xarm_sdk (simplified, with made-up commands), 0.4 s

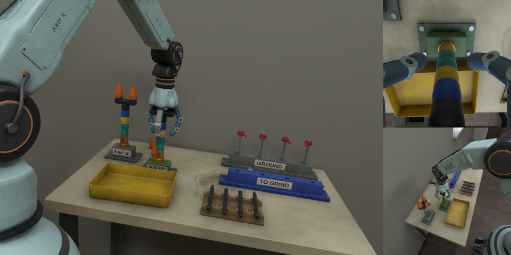R 478 -187 144, 1 -1 -100, -53 -85 0, 53, tips 0 -34 146, 29 17 146, -30 17 147. Base. Camera -429 -356 469, 95 8 -31, 11 -99 10
arm.set_servo_cartesian([478.1, -187.4, 143.9, -180.0, -0.7, -31.7])
arm.set_gripper_position(315)
arm.move_thumb(0.0, -34.3, 146.4)
arm.move_index(29.3, 17.3, 146.3)
arm.move_middle(-29.8, 17.5, 146.9)
base.move(0.0, 0.0, 0.0)

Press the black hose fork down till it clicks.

arm.set_servo_cartesian([478.3, -187.5, 155.4, -180.0, -0.5, -31.7])
arm.set_gripper_position(314)
arm.move_thumb(0.0, -34.1, 146.4)
arm.move_index(30.2, 18.1, 146.2)
arm.move_middle(-30.2, 17.1, 146.9)
